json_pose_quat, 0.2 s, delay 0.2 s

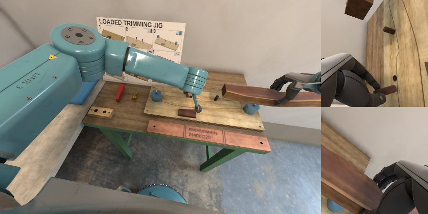R 541 -368 129, 3 -2 -100, 99 -15 3, 48, tips 15 17 124, 24 83 125, 6 76 125. L 581 -45 63, 33 36 -87, -74 67 0, 2, tips 16 -35 124, 16 -60 125, 7 -44 66. Base. Camera 171 12 488, 57 10 -82, 17 -99 0
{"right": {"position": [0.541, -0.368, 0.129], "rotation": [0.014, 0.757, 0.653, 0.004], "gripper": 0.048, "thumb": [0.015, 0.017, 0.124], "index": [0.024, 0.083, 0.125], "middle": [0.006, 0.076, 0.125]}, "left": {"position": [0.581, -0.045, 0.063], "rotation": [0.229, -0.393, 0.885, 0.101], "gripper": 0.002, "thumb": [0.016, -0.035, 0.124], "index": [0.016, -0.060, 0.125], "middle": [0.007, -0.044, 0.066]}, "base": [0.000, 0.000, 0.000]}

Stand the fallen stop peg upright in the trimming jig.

{"right": {"position": [0.541, -0.368, 0.131], "rotation": [0.015, 0.757, 0.653, 0.005], "gripper": 0.033, "thumb": [0.018, 0.051, 0.114], "index": [0.022, 0.061, 0.122], "middle": [0.007, 0.064, 0.122]}, "left": {"position": [0.584, -0.070, 0.061], "rotation": [0.420, -0.251, 0.864, 0.119], "gripper": 0.000, "thumb": [0.016, -0.039, 0.123], "index": [0.017, -0.056, 0.124]}}
